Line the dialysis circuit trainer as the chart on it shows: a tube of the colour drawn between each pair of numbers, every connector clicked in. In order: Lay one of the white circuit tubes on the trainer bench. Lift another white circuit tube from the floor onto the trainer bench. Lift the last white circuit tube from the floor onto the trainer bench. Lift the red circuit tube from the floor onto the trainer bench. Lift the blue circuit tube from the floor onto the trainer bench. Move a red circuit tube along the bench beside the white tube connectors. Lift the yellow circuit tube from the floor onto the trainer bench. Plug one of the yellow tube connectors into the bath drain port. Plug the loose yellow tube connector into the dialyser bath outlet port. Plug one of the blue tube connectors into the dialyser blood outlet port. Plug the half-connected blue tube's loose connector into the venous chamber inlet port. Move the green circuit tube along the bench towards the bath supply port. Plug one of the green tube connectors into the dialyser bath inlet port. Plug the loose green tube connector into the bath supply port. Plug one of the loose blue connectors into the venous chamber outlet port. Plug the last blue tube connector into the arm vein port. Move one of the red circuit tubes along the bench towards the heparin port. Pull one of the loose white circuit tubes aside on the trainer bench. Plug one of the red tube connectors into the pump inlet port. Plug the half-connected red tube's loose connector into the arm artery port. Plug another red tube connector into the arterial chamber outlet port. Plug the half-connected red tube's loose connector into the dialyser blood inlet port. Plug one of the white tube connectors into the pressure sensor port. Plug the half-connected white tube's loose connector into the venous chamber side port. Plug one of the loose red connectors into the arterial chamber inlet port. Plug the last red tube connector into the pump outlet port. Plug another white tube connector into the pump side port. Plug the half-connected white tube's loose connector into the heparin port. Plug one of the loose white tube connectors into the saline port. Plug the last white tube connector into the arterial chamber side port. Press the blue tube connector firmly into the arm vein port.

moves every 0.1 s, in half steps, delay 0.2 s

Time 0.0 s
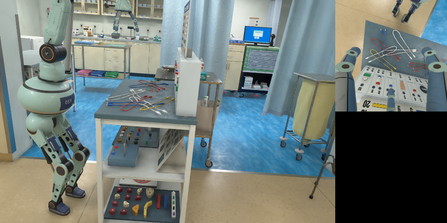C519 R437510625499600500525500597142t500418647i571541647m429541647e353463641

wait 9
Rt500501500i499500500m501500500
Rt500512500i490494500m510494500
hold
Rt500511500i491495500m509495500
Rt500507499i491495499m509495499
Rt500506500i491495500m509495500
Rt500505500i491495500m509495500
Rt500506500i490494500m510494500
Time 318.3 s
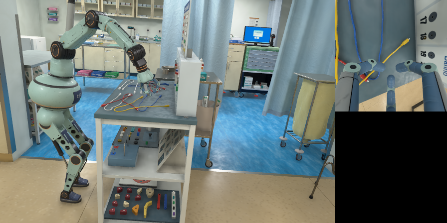C519 R485597600537591517577480439024t500478633i516510633m484509632e398501636

R551536514508486481500t500502500i500499500m500501500
R534534512504494488500i501500500m499501500
R520528507502498494500
R508516503i501501501
Rm499500501
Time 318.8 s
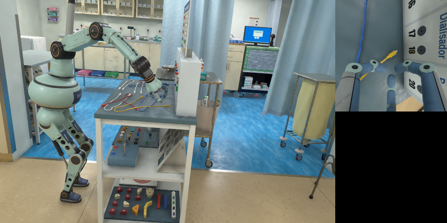C519 R500606604548582530581472448020t500482633i516509632m485509632e405518631

hold
hold
R505502506500502500500
R512504514500504500500
R518510523500506500500
R520518524500508500500
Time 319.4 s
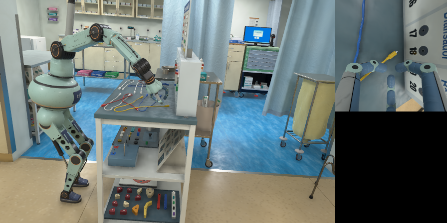C519 R501607606549582530580471447021t500482633i516509633m484509633e406518632

R517526522500508500500
R511530515500508500500
R507530507500506500500
R502526504
R502520501
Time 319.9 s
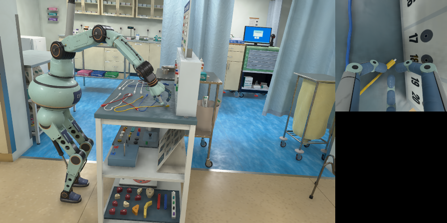C519 R505613611551582527576472442021t500482633i516509633m484509633e408521635

R500514500
hold
R500510500
Rm500499500
Rt500499501
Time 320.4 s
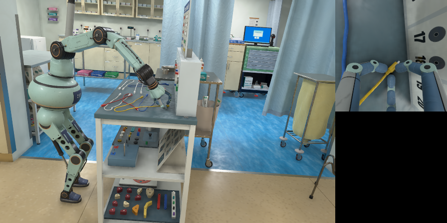C519 R505616611551582526576472441020t500483632i516509633m484510633e409522635

Rt500504501i495497500m504497500
R500508500
R498508499t500505501m504497500
Rt500504500i495497500m504497500
R498504499t500504500i499500500m504497500
Rt500505500m504497500
R498504499t500500499i498499499m501499499
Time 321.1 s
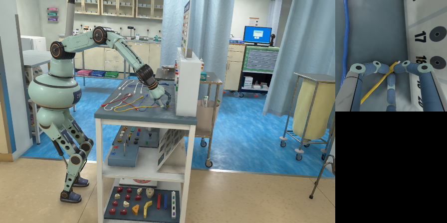C519 R505616611551582526576472441011t500488633i513507633m489507633e409522635

Rt500503497i493496495m505496495
R500502500
R500496500i493497496m504497496
R498488499i496498499m505496496
R500478497t500504497
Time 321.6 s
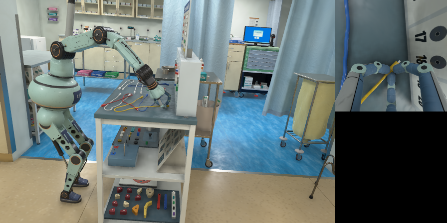C519 R504616611551582526576471441006t500489633i510505630m490506633e408521635

R500470497t500505497m506495495
R501464496t500506496i495497497m507495494
R499462494i494497497m508495494
R500466493t500507495i494497496m509494493
R500474493
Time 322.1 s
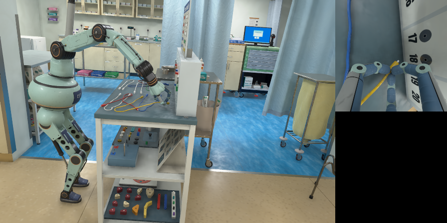C519 R504610610551582526576471441005t500489633i508505630m490506633e407518635

R501488496
hold
hold
R491490499
R481476499499502502500
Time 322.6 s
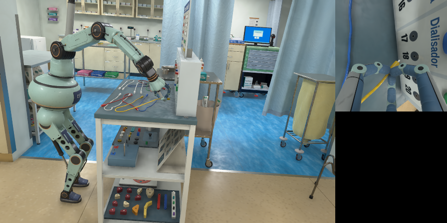C519 R504605609551582526576471442002t500490632i505503629m491507633e406516635

R470464494494504505500
R463462491487508511500
R457464484476512517500t500507496i496497498m510493493
R457470477463514521500t500508495i495497497m511492492
R466482468455516515500t500509494i493496496m512491490
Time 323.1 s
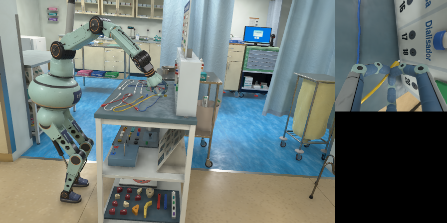C519 R497597607548586518575471440002t500490632i505503628m491507633e401503639

R475492465450514504500t500510493i492496495m513491489
R488502469451510492500
R499508474455508488500
R506508482466506486500
R510508493476504488500
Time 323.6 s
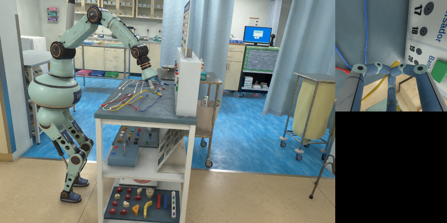C519 R490594597544586476569450447002t500490633i505503629m492507633e398494648

R508506496484502491500
R507506497489502492500t500507495i496497498m510492492
R507504497490502493500
R504504498492502494500
R504504498492502494500t500508495
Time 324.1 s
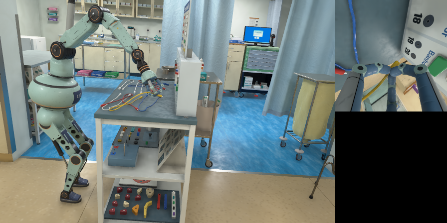C519 R492596594551577461562436455002t500490633i505503629m492507633e399494650

R504504498492502494500
R505504496489502495500
R507504497487504494500
R511506498484504488500
R517508497478506482500
